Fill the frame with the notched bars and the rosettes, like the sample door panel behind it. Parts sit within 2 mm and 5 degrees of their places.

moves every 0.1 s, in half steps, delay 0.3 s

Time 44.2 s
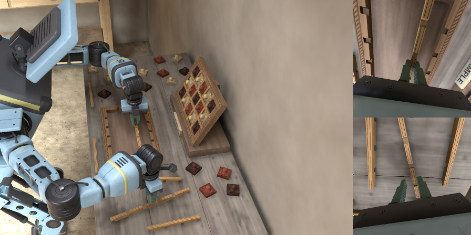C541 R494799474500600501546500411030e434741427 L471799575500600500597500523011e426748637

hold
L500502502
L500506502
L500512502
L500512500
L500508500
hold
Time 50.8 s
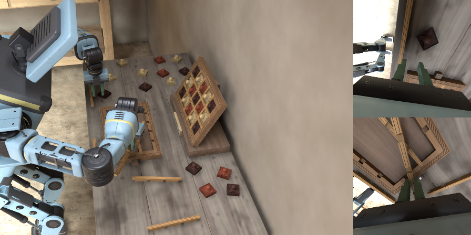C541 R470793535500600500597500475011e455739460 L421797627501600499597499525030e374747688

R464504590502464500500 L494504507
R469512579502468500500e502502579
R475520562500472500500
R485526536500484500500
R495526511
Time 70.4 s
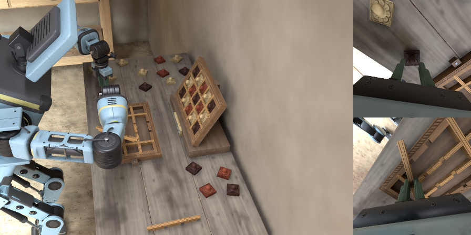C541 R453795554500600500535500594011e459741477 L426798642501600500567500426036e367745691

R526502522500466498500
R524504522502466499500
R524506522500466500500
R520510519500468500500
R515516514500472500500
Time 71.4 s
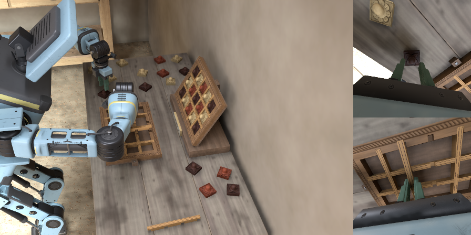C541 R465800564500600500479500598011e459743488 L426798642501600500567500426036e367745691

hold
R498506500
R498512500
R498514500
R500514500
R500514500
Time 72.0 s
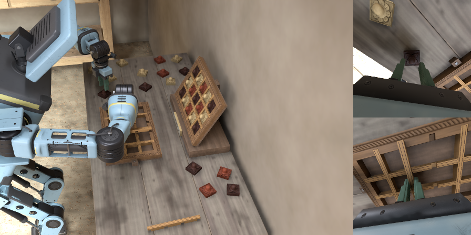C541 R464802564501600500479500598011e459744488 L426798642501600500567500426036e367745691

R500514500
R500512500
R500512500
R500514500
R498516500
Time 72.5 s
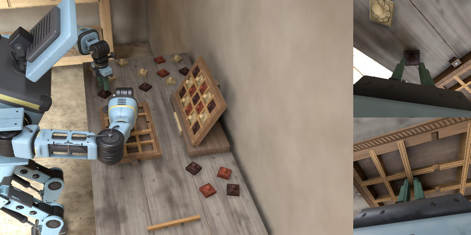C541 R464806564501600500479500598011e459746488 L426798642501600500567500426036e367745691

hold
hold
R498504500499500504519
hold
hold
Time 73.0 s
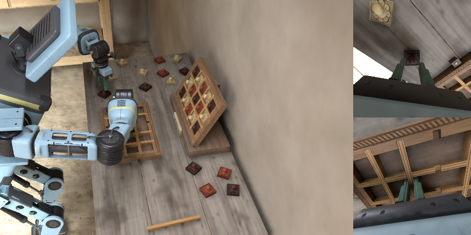C541 R465808564502600501479500598011e459748488 L426798642501600500567500426036e367745691

hold
R500494500
R500466498e503474497
R503438497500502500500
R508444485500514500500
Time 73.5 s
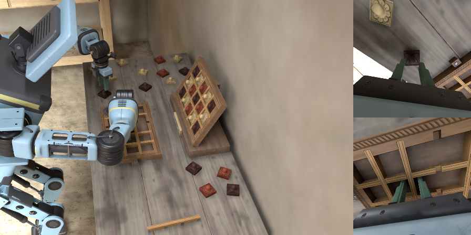C541 R464808564500600500479500598030e459748488 L426798642501600500567500426036e367745691

R512468474500526500500
R519486463500532500500
R523492456500536500500
R524496452500538500500
R524500452500538500500
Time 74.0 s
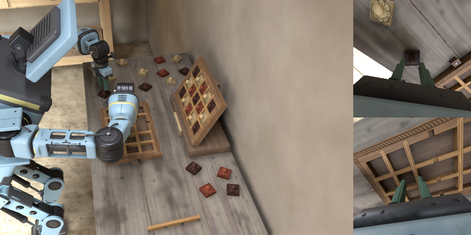C541 R466797560500600501493499600030e459741485 L426798642501600500567500426036e367745691

R523500454500536500500
R523500454498536500500
R523500454498538500500
R523500454500538500500
R524500452500536500500
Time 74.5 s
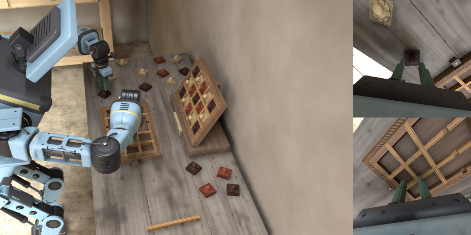C541 R473796547500600501528499596030e458741473 L426798642501600500567500426036e367745691

R524502452500536500500
R523502454500536500500
R523500454500538500500
R523500454500538500500e489492469
R523500454500536500500
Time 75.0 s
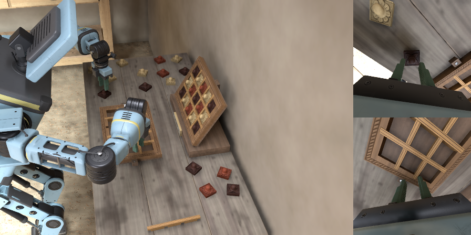C541 R479796534500600500560500580030e455742462 L426798642501600500567500426036e367745691

R524500452500536500500
R524500452500538500500
R524500452500538500500
R523500454500536500500
R523500454498536500500
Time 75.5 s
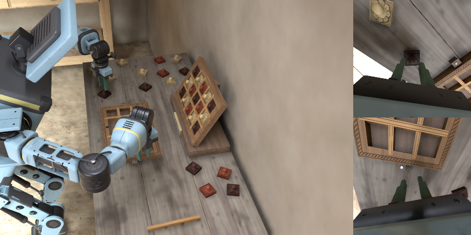C541 R485796521500600501584500554030e452741453 L426798642501600500567500426036e367745691

R523500454498536500500
R523500454500538500500
R524500452500538500500
R524500452500536500500
R523500454500536500500
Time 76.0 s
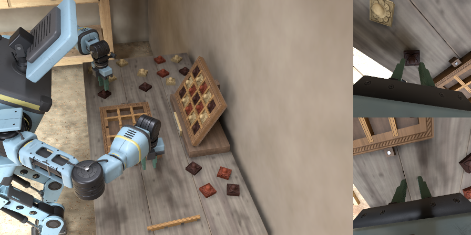C541 R492796508500600500598500521030e448741446 L426798642501600500567500426036e367745691

R523500454500538500500
R523502454500538500500
R523502454500536500500
R524500452498536500500e491492488
R524500452499536498500
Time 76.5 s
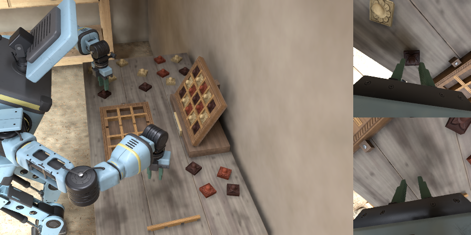C541 R498796494500600501599501485030e445742440 L426798642501600500567500426036e367745691

R525500455500536498500
R523500454500538500500
R523498454500538500500
R524500452500536500500
R524500452500536500500
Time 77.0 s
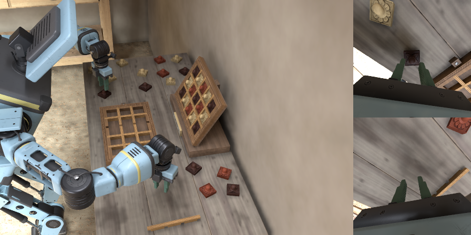C541 R505797481500600501587500451030e442741437 L426798642501600500567500426036e367745691

R523500454498538500500
R523502454498538500500
R523502454500536500500
R525502455500536500500
R525502455500536498500
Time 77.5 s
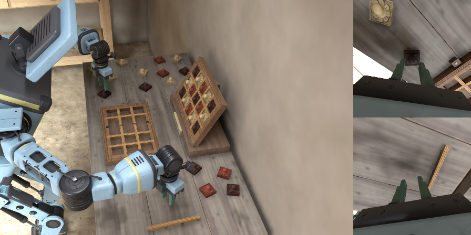C541 R511796468500600501564500423030e441741435 L426798642501600500567500426036e367745691

R523504456499536498500
R517506463498530500500
R514508475500522500500
R507506487500512500500
hold
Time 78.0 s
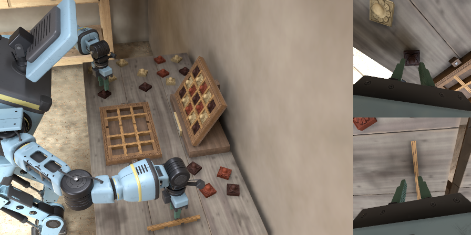C541 R517797455501600501534500406030e442742436 L426798642501600500567500426036e367745691

R500500500
hold
R500502500
R498512501
R496524501
R498534500
R498538500
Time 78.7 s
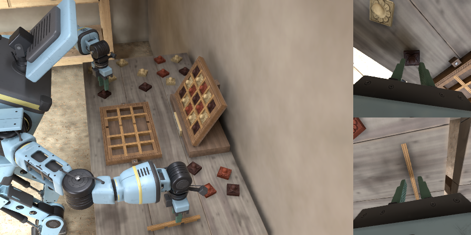C541 R518798453500600501527500404030e443742437 L426798642501600500567500426036e367745691

R500536500
R500530500
R500516500500502498500
hold
R500500500500500500500
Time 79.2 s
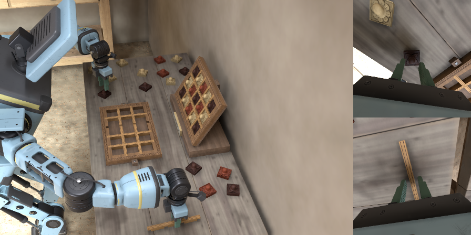C541 R518807453500600500527500404030e443746437 L426798642501600500567500426036e367745691

R500500500500500500470
hold
hold
hold
hold
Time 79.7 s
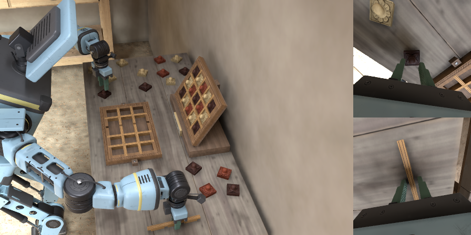C541 R518809453501600500526500404022e443747437 L426798642501600500567500426036e367745691

hold
R500472502
R499446506e501472496
R487432528
R475436556
R467460579
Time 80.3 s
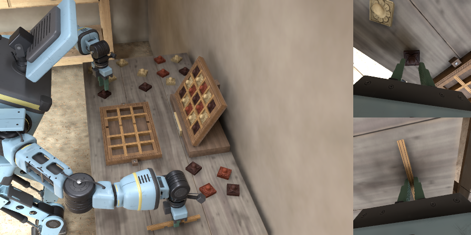C541 R518807453501600501526500404011e442746437 L426798642501600500567500426036e367745691

R460486593500502502500
R456500599
R456502601
R458500601e514496520
R458500601e522494530
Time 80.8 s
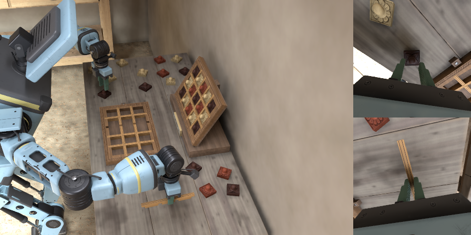C541 R511794470501600500526500403011e442740436 L426798642501600500567500426036e367745691

R458500601500502500500e523498534
R456500599e524500538
R456500599501502502500e526500545
R456500601
R456500601
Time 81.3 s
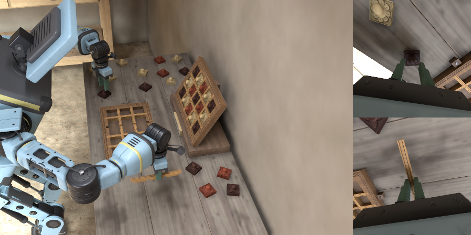C541 R499795498501600500525500403011e446740442 L426798642501600500567500426036e367745691

R458500599500502500500
R458500599
R458500601
R458500601e519496576
R458500599500502500500e516494582
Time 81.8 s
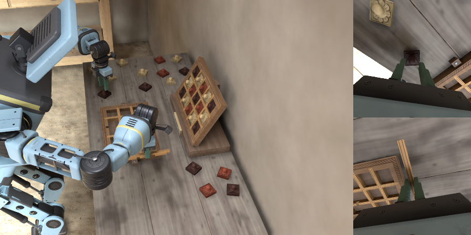C541 R487795526500600500523500403011e454741457 L426798642501600500567500426036e367746691

R456498599e511496583
R456500599502502500500
R458500599
R459504597
R463512588
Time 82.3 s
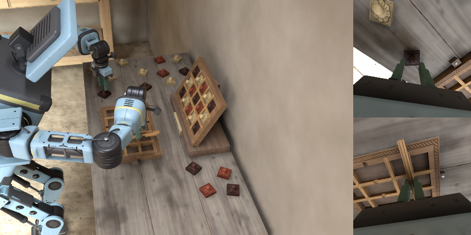C541 R476795554499600500522500402011e459740479 L426798642501600500567500426036e367745691

R471524569
R485530540
R495528511500502500500
R498516500
R500504498
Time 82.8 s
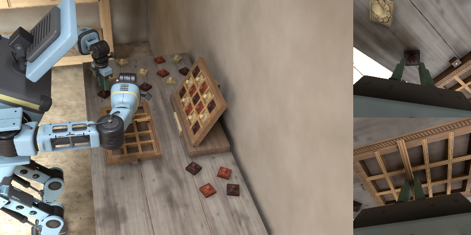C541 R465797579499600501522501402011e458742502 L426798642501600500567500426036e367745691

hold
hold
R500504500 L500512502
R498508500 L500526502498500500500
R498512500 L500532502
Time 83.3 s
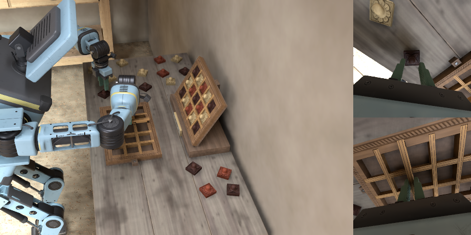C541 R465801580499600501521501402011e457744504 L426798642501600500567500426036e367745691

R500514500 L498528500
R500514500 L500516500
R500514500
R500512500 L500500500
R500512500
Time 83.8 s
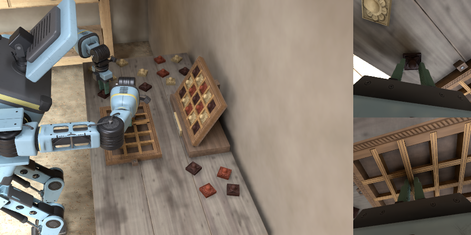C541 R465804580499600500521501402011e457745504 L426805642501600499567499426036e366747691

R500512500
R500512500
hold
hold
R500504498500500502519 L500500500500498500464
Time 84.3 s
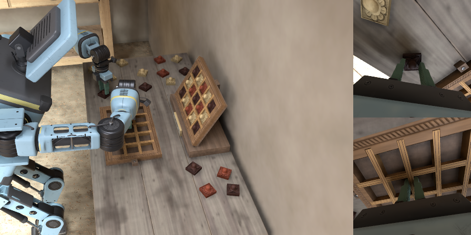C541 R465807580499600501521501402011e457747504 L426805642501600499567499426036e366747691

hold
hold
hold
R498494500 L500496500
R500468500 L500480500
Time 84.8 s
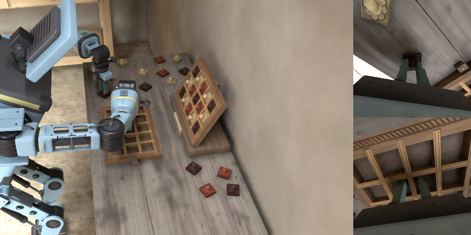C541 R465808580499600501521501402030e457748504 L426805642501600499568499427018e366747691

R501442496 L502460499500502500500
R503444468 L515440489500508500500
R508462438 L528432478500516500500
R514480413500500500500 L546452463502524500500
R515492401e504488402 L560478453502528500500e581492472
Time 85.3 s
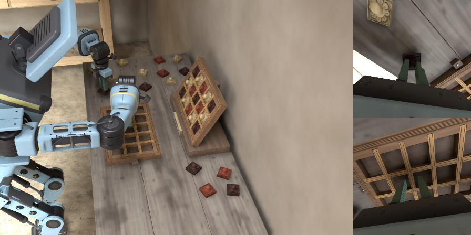C541 R465800579499600501521501402030e457744503 L427799642501600499567499426017e366746691

R514496395 L570494449500530500500
R514494395 L570500448500532500500
R514496396 L568502448500532500500
R514496396 L568500448500532498500
R514496396 L568500446500532498500
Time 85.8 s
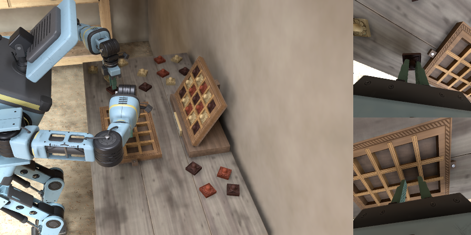C541 R468795553500600501521501402030e459741480 L442790631500600499546499411017e384743684

R514496396498500500500 L568500446500532500500
R514496396 L568502448500532500500
R516496397e455492413 L565504450500532498500
R514496396e452490423 L558512456500528498500
R513494400 L545520465500522498500
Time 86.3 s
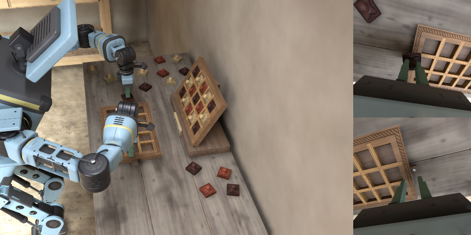C541 R472794524500600500521500402030e452741453 L461790616500600499517500401017e404744670

R511496416 L525526481500512498500
R508498438 L507526496
R506498466 L500516502
L498506501
hold
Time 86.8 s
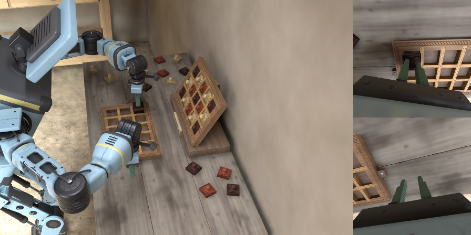C541 R475793498500600501521501402030e439740432 L472795607501600500497500400017e415746658

hold
L498504500
L499508498
L500512498
L500512500
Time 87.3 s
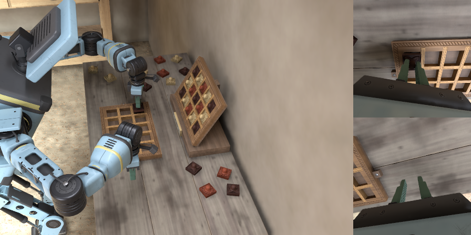C541 R476793496500600500521500402030e437740430 L472796607501600500497500400017e415747658

L500516500
L500518500
L500520500
L500518500
L500510500
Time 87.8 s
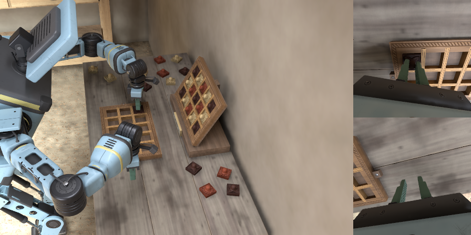C541 R476793496500600500521500402030e437740430 L472800607501600500498500400017e415748658

hold
hold
L500502500500500500511
hold
hold
L500500500
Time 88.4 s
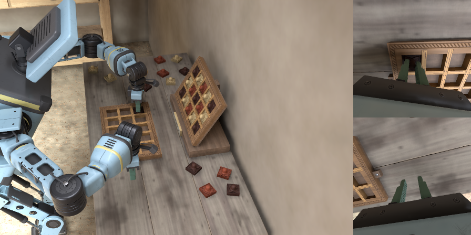C541 R476793496500600500521500402030e437740430 L472803607501600500498500400017e414750658

L500492500
L500476500e499482504
L501468515500496500508
L503472540500488502500
L507482565500482500500
L508492582500480500500
